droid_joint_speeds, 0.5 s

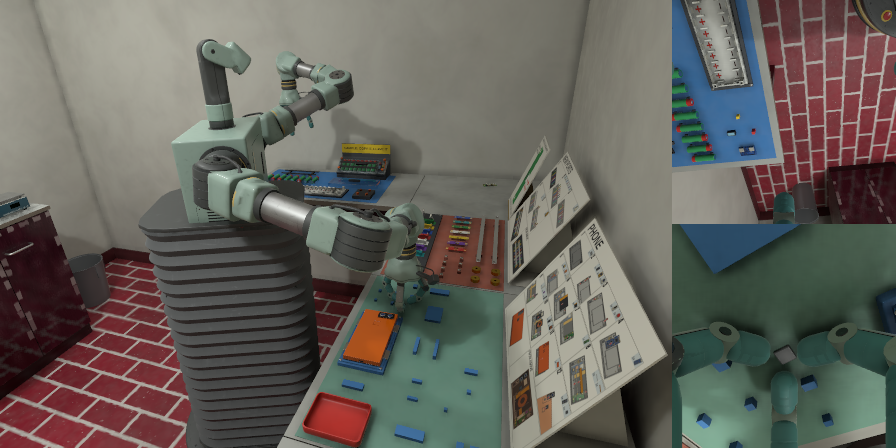R joints 81 41 -102 108 -129 89 33, 456 -196 803, 0 0 -100, -99 -17 0, 20, tips 0 -18 132, 15 9 132, -16 9 133. L joints 109 24 63 108 22 128 86, 164 588 1122, 0 0 -100, 0 -100 0, 142, tips 0 82 147, 71 -41 147, -71 -41 147. Torso joints 349. Base. Camera 281 -1075 1450, 2 91 -42, 100 -4 -6

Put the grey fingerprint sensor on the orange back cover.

[0.00, 0.00, 0.00, 0.00, 0.00, 0.00, 0.00, 0.93, 0.000, 0.009, 0.001, -0.008, -0.003, 0.001, 0.009, -0.006, -0.001, 0.00, 0.00, 0.00, 0.00, 0.00, 0.00, 0.00, 0.00, 0.000, 0.000, 0.000, 0.000, 0.000, 0.000, 0.000, 0.000, 0.000, 0.000, 0.000, 0.000, 0.000]
